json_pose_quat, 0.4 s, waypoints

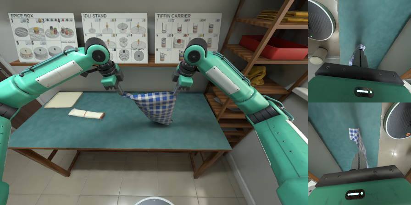R 571 -106 1145, 17 17 -97, -98 0 -18, 2. L 575 166 1145, 18 -15 -97, 98 1 18, 2. Base. Head 0 42. Camera 140 0 1469, 74 0 -67, 0 -100 0
{"right": {"position": [0.571, -0.106, 1.145], "rotation": [0.123, -0.708, 0.695, -0.001], "gripper": 0.002}, "left": {"position": [0.575, 0.166, 1.145], "rotation": [0.116, 0.704, 0.701, 0.013], "gripper": 0.002}, "base": [0.000, 0.000, 0.000], "head": [0.000, 0.733]}

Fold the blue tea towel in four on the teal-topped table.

{"right": {"position": [0.572, -0.105, 1.159], "gripper": 0.000}, "left": {"position": [0.575, 0.166, 1.161], "gripper": 0.000}}
